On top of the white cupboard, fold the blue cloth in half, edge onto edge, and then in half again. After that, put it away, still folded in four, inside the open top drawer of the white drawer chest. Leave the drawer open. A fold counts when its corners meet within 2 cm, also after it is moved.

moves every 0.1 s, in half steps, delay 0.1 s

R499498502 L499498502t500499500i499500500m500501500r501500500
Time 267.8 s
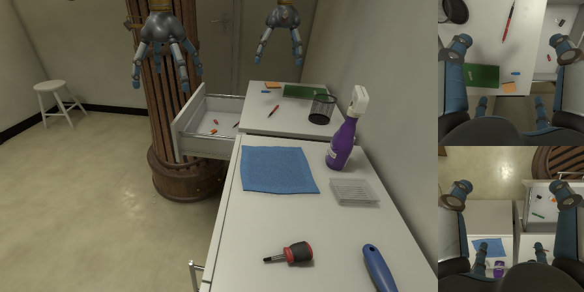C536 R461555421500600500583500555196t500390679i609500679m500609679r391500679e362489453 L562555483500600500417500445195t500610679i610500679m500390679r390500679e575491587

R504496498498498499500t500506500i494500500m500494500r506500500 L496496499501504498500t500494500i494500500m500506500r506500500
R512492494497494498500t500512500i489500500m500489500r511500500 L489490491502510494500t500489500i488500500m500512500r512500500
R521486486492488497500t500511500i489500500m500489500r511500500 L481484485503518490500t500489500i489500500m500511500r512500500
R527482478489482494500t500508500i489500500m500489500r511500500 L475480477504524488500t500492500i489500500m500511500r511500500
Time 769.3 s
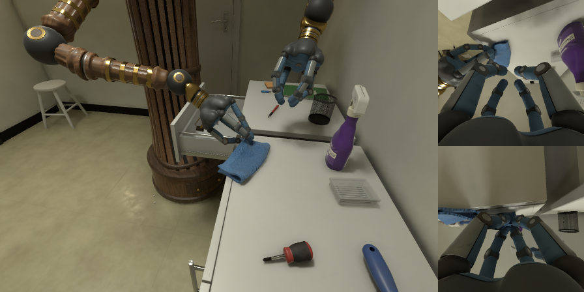C536 R523597395578553467563436545002t500485678i510504678m497506682r486500679e368532427 L552566401466576445588546509028t500524679i524500679m500476679r476500679e602471532

R486500504497494500500 L480516487501498498500
R483500505497494500500 L474522482
R483500505499494502500 L472522478501498498500
R482500504499494502500 L470524479501496498500
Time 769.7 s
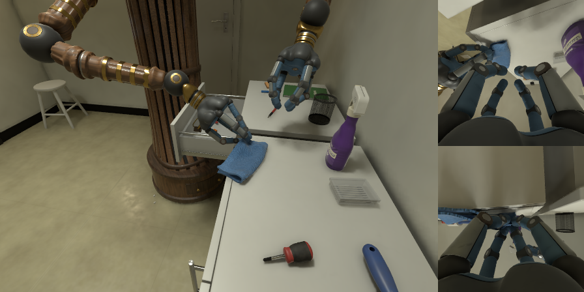C536 R521597396579553469561437547002t500485678i510504678m497506682r486500679e366530427 L548569398466577446589545509028t500524679i524500679m500476679r476500679e600472527

R483500505497492500500 L470522479501496498500e473506456
R483500505497494500500 L470522479501498498500e472508458
R486498504499494502500 L473522479501498498500e473512461
R492498504 L477518484501498498500
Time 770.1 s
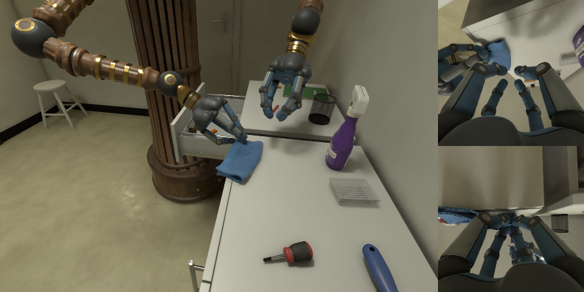C536 R517597396580553471560438551002t500485678i510504678m497506682r486500679e362527426 L542575392468578446589545512028t500524679i524500679m500476679r476500679e594472519

R498498503 L481512488
L491506495
hold
hold
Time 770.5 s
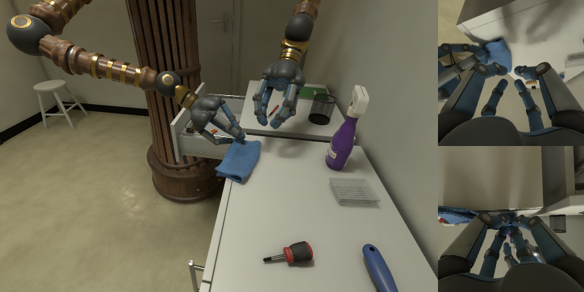C536 R516598397580554473559438552002t500485678i510504678m497506682r486500679e362525426 L538579389469579446589544513028t500524679i524500679m500476679r476500679e591474514

hold
hold
hold
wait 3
L493502489500506500500
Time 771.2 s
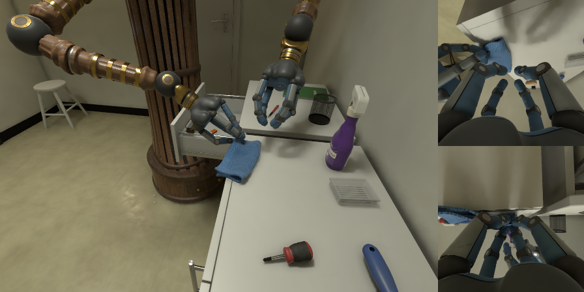C536 R516598397580554473559438552002t500485678i510504678m497506682r486500679e362525425 L538578389469579446589544513028t500524679i524500679m500476679r476500679e591473514

L483506474500512500500
L477510464500516500500
L474510459500518500500e464562464
L474510459500518500500
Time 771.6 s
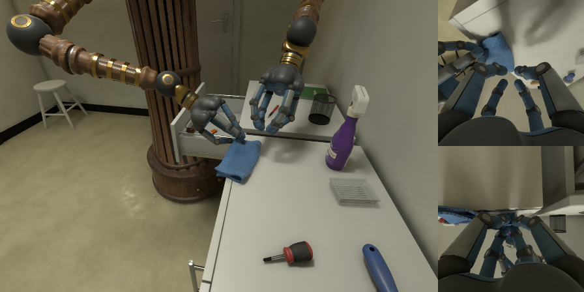C536 R516598397580554473559438552002t500485678i510504678m497506682r486500679e362525425 L534580383464579450590544504028t500524679i524500679m500476679r476500679e588482511

L474508459498518499500
L474508459498518499500
L474510459497518500500
L474516465497516500500
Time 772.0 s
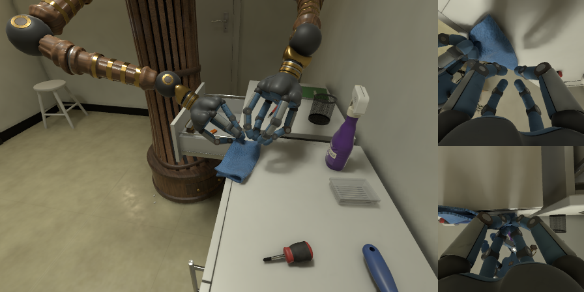C536 R516597397580554473559438552002t500485678i510504678m497506682r486500679e362525425 L528583373457579456589544491028t500524679i524500679m500476679r476500679e578494503

L474524469500514500500
L473530476500512500500e429532454
L472536483498508499500
L479536488498504499500
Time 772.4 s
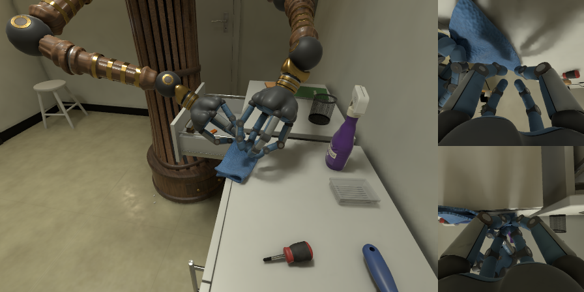C536 R516598397580554473559438552002t500485678i510504678m497506682r486500679e362525425 L522589366452579461588544481028t500524679i524500679m500476679r476500679e565502495

L481538495498504499500
L490530500
L498520503
L500508503
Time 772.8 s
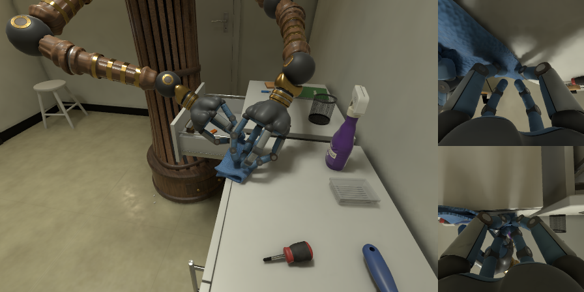C536 R516598397580554473559438552002t500485678i510504678m497506682r486500679e362525425 L518597364451579462587544479028t500524679i524500679m500476679r476500679e556508491

hold
Lt500501501i500501501
hold
Rt500529479i461496466m503450459r544500464
R500498503499500502500t500522485i471496477m503464473r533500474 Li501502501
R500496503500500503500t500506495i493496493m503493492r511500491
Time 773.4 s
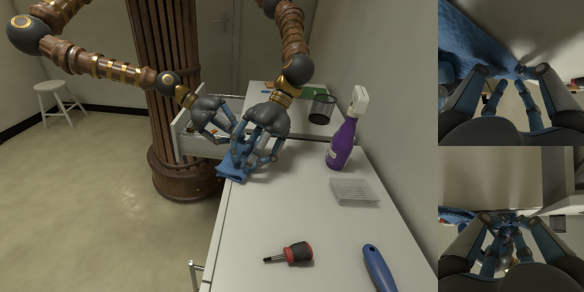C536 R516598397580554473559438552002t500485678i510504678m497506682r486500679e362525425 L518598364452579462588543479027t500523679i523499679m500476679r476500679e555509491

R502494501500500503500t500495500i510496500m503512496r494500498 L499500504i502502501
Rt500493501i513496502m503518498r492500500 Lt500502501
R500496503t500493502i513495503m503518498r492499501
R498496503m501509500
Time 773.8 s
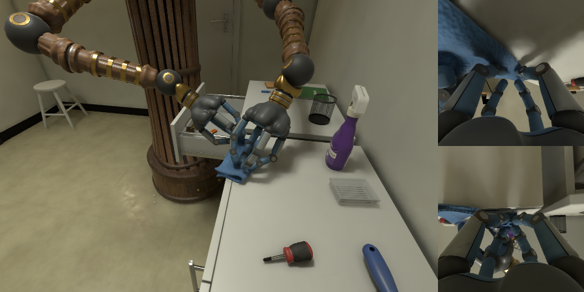C536 R516597397579555473560439552015t500480678i517501677m499515678r481500678e363523424 L518598364452579462588543479027t500523679i523500679m500476679r476500679e555509491

R495498503t500499500i501499500m500501500r499500500
R493500505t500501500i498501500m500498501
R492500507t500504498i495501498m500499499r504500498 Lt500502501i503502501
R489500507t500507497i492501496m500495497r508500496 Li503502500
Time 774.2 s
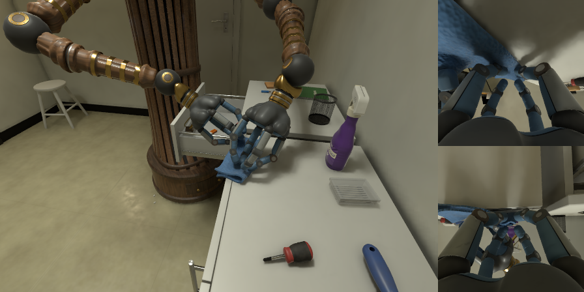C536 R515597397579555473560439552027t500477679i523499679m500523679r477500679e362523425 L518598364452579462588543479028t500523679i523500679m500476679r476500679e555509491

R487502507t500508497i490500495m500493496r510500496
R484504508t500505498i493500497r507500497 Li503502501
R481506508t500502499i497500499m500497499r504500499
R479508511t500501500i499500500m500499500r502499500 Lt500503501
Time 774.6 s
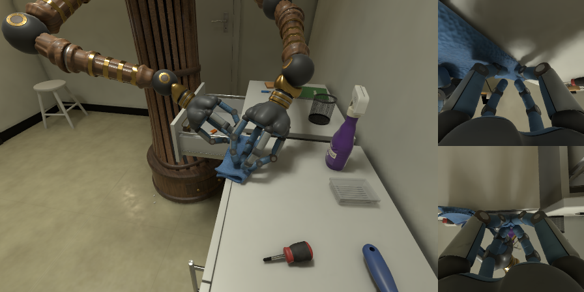C536 R512598398579555473560439552016t500483677i516500676m500519676r483501676e359524426 L518598364452579462588543479028t500523679i524500678m500476679r476500679e555509491

R477508513t500500501i501500501m500501501r500499500
R477508513i502500501m500502501r499499500
R476508511
R476506511t500501500i501500501r500500501
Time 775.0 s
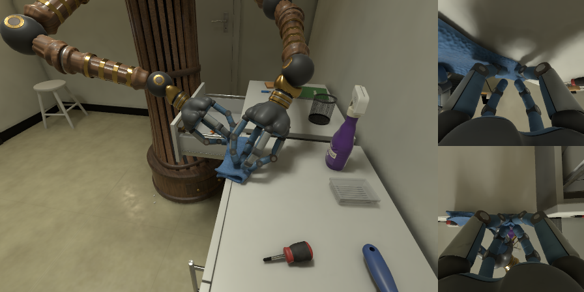C536 R507600400579555473560439552018t500482678i517500677m500519677r482500677e354525429 L518598364452579462588543479028t500524679i524500678m500476679r476500679e555509491

R479504511i501500501m500501501r500500501
R484502510t500495501i504500502m500502502r496500502 Li503502502
R491500505r496500501
hold
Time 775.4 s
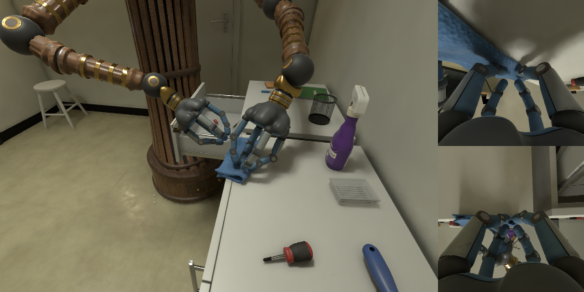C536 R503601402579555473560439552021t500481679i519500678m500521678r481500678e350526432 L518598364452579462588543479028t500524679i524500679m500476679r476500679e555509491

Rt500499500
hold
R500498503503502500500
R497498500518512494500
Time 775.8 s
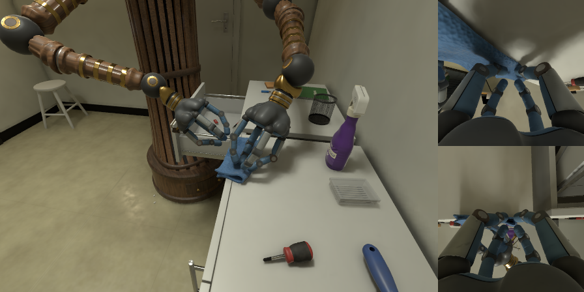C536 R502601402579555473560439551025t500478679i521500679m500522679r478500679e349526432 L518598364452579462587544479028t500524679i524500679m500476679r476500679e555509491

R496498499535522484500
R493498499550530478500
R491498498561538474500
R491498498564540474500
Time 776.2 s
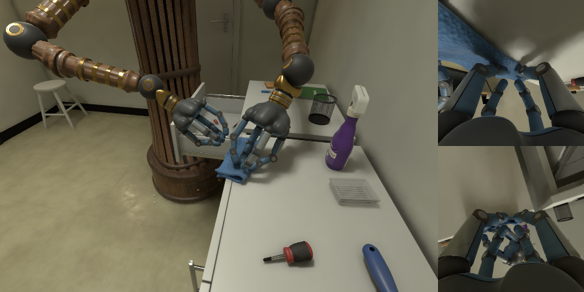C536 R501601402581553474558420518025t500478679i521500679m500522679r478500679e347530437 L518598364452579462587544479028t500524679i524500679m500476679r476500679e555509491

R490498500564540474500
R490498500565540472500 Lt500502501
R491498498565540472500
R493498499564538474500
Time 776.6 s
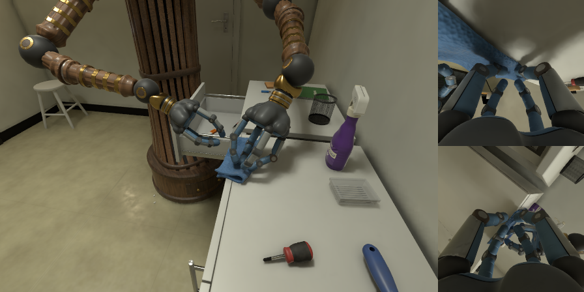C536 R499601401584548474536416460025t500478679i521500679m500522679r478500679e343541449 L518598364452579462587544479028t500524679i524500679m500476679r476500679e555509491

R492498501560536476500
R493498499549532480500
R496498502537524486500e507534539
R499498502520512490500 Li503501501
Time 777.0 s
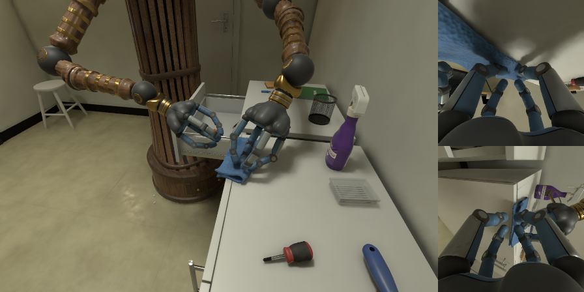C536 R497600400585545471506438422025t500478679i521500679m500522679r478500679e343552462 L518598364452579462587543479028t500524679i524500679m500476679r476500679e555509491

R499500502507504498500
R500500503
hold
R505498504
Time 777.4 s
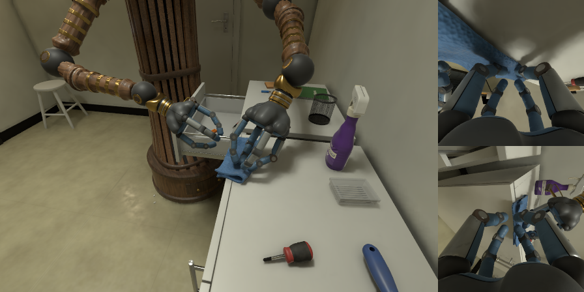C536 R497601400585544471502443418025t500478679i521500679m500522679r478500679e344554465 L518598364452579462587544479028t500524679i524500679m500476679r476500679e555509491

R514492508509504505500 Lt500501501
R523488516520508510500
R531484519524512514500
R534484519527512514500 Lt500502501
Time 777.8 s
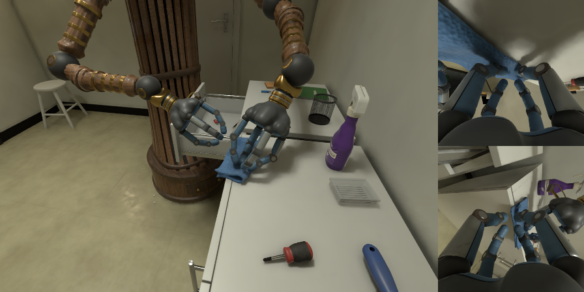C536 R500599402581551473501451413025t500478679i521500679m500522679r478500679e348558466 L518598364452579462588543479028t500524679i524500679m500476679r476500679e555509491

R534484519527512514500
R532484520527512514500
R532484520527512514500
R533484516526512513500
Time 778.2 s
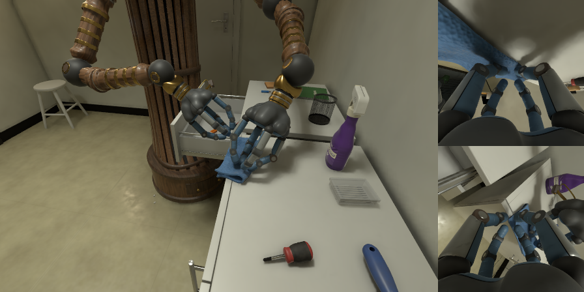C536 R507597406573565478497471404025t500478679i521500679m500522679r478500679e360564465 L518598364452579462588543479028t500524679i524500679m500476679r476500679e555509491

R532492505520510510500
R531500494512506507500
R524504489
R516506487
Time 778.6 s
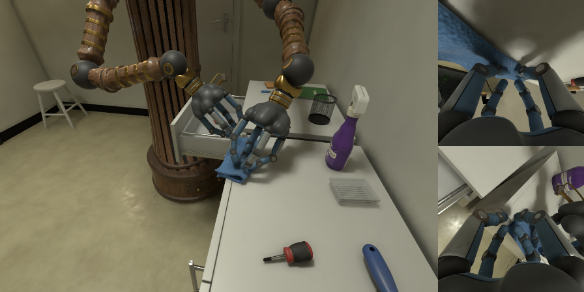C536 R514596406567572483493484402025t500478679i521500679m500522679r478500679e372565459 L518598364452579462588543479028t500524679i524500679m500476679r476500679e555509491

hold
R503498500
hold
hold
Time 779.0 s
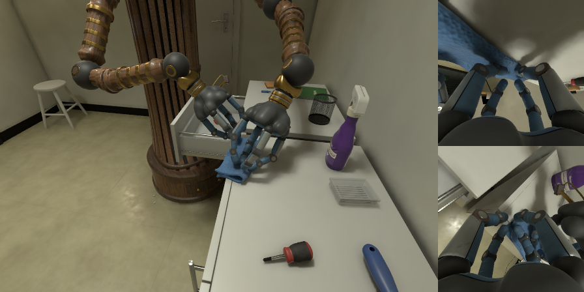C536 R516597405567572483493484402025t500478679i521500679m500522679r478500679e374564457 L518598364452579462588543479028t500524679i524500679m500476679r476500679e555509491

Lt500503501
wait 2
R500496500
R500492500
R502488501
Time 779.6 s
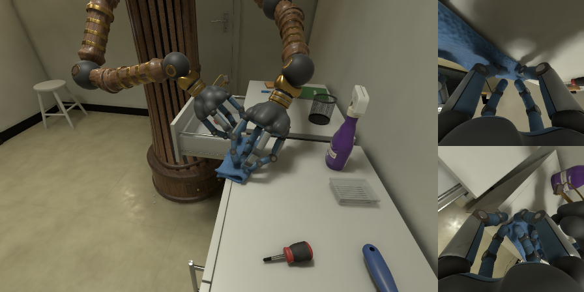C536 R515596404567572483493484402025t500478679i521500679m500522679r478500679e374564457 L518598364452579462588543479028t500524679i524500679m500476679r476500679e555509491

R500484503
R493482505
R487484507
R479490501499500494500e479500511
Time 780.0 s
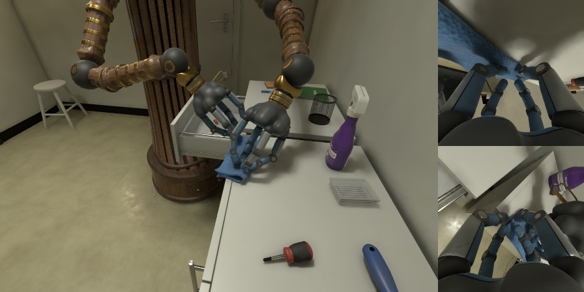C536 R515593405567572483493484402025t500478679i521500679m500522679r478500679e373564456 L518598364452579462587544479028t500524679i524500679m500476679r476500679e555509491

R472498491496500489500e467506525 Li504502502
R466504486494502485500e462510539
R464504487494502482500 Lt500502500i504502501
R463504486494500482500
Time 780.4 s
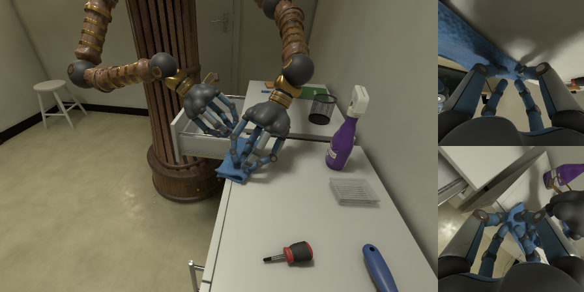C536 R508593402573565480490482402025t500478679i521500679m500522679r478500679e366565462 L518598364452579462588543479028t500524679i524500679m500476679r476500679e555509491

R463506486494500485500
R469504488496500486500 Lt500502501
R476502491496500489500
R487502494497500495500
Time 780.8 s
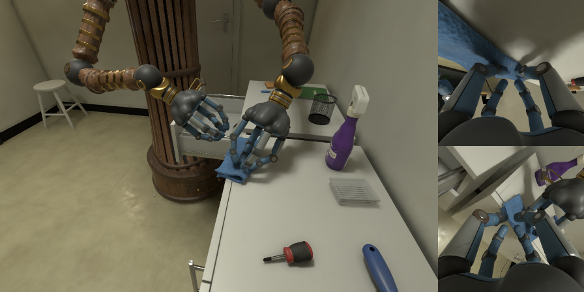C536 R501594399580555477487479403025t500478679i521500679m500522679r478500679e358566471 L518598364452579462587543479029t500524678i524500678m500476679r476500679e555509491

R496500499 Li503501502
R500498503500500500500
R502498504
Lt500501502
hold
R494502498507504495500t500495500i506500500m500505500r495500500
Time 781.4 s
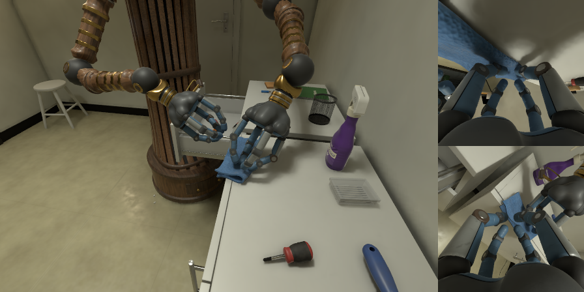C536 R500594398581553477487478403025t500478679i521500679m500522679r478500679e356566473 L518598364452579462587544479028t500524679i524500679m500476679r476500679e555509491

R483506486517512488500t500494500r494500500
R472510478526520480500i505500500
R465510470534526473500
R463514466539528470500m500501500
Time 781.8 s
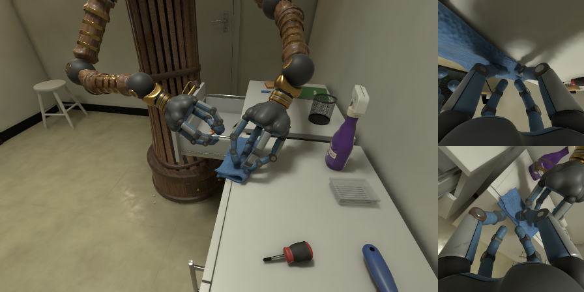C536 R496595395584549476477491403035t500472679i527500679m500527679r473500679e356568478 L518598364452579462588543479028t500523679i524500679m500476679r476500679e555509491

R464516464539528470500e495506522 Lt500502500
R467518461539528470500e489496504
R468518457540524468500
R472520458542522467500
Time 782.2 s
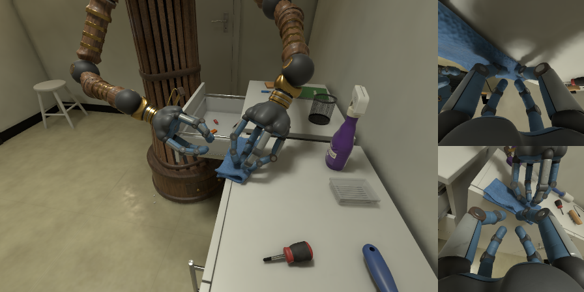C536 R488599387588536470459527413036t500472679i527500679m500527679r472500679e355570484 L518598364452579462588543479028t500524679i524500679m500476679r476500679e555509491

R478520460539520470500
R482518465534516473500 Lt500502501
R485512470527514478500
R491508483517510485500
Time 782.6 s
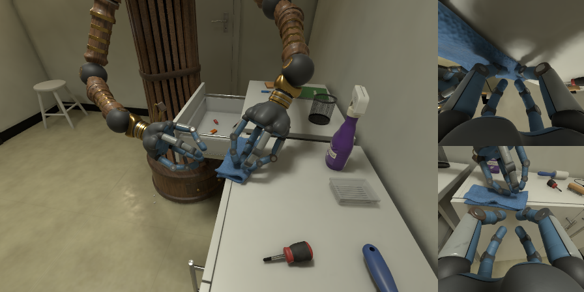C536 R483603377591524466458561433036t500472679i527500679m500528679r472500679e362574488 L518598364452579462588543479028t500524679i524500679m500476679r476500679e555509491

R497502495
R502498501500502500500
hold
R500498503
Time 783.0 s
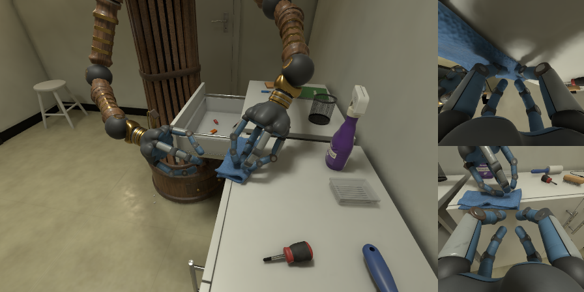C536 R482604374591521464460569440036t500472679i527500679m500528679r472500679e365576489 L518598364452579462588543479028t500524679i524500679m500476679r476500679e555509491

L500500503500502500500
R500498500 L502500501500504500500
R502500497 L503502500500506500500
R502500497 L503502500500508500500i502502501
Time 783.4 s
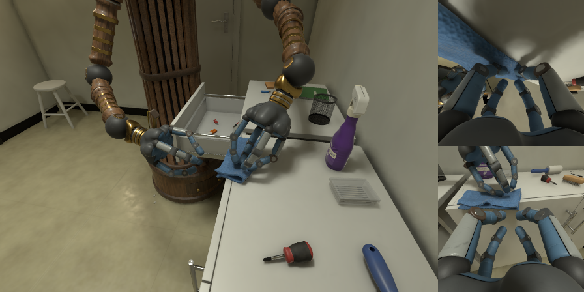C536 R482604374591521463460569440036t500472679i527500679m500528679r472500679e365576489 L518598364451579463587543477028t500524679i524500679m500476679r476500679e553509490

R502500497498502499500 L502500501500508500500t500503500
R501500498 L502500501500508500500
R501500498 L500498503t500503501
R502500497 L499494504
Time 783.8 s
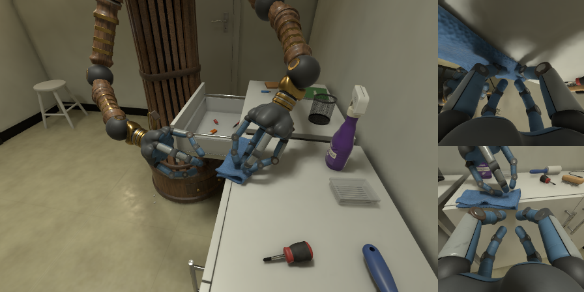C536 R482604373591520463460569440036t500472679i527500679m500528679r472500679e366576489 L519598363449579466585544472028t500524678i524499679m500476679r476500679e546509487

R504498498501502498500 L502484504
R503498500 L502468507498496499500t500501501i502502501
R501498498 L504462514498488499500
R503498500498500499500 L508470529500482500500t500498500i499499500e577474535
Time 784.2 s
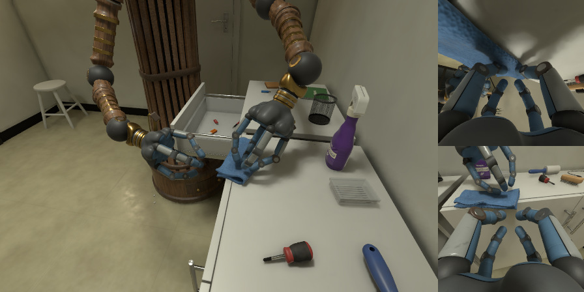C536 R483605371590520462460569440036t500472679i527500679m500528679r472500679e367576488 L519595363449579466586543473030t500526679i525502680m500476679r476500679e550508488

R503498500 L507480539502480501500i498498499e573472537
L510484546500476500500e573464540
R500500497498502499500 L510486551501472498500e567454538
R500500497 L511484557503470500500e558440536
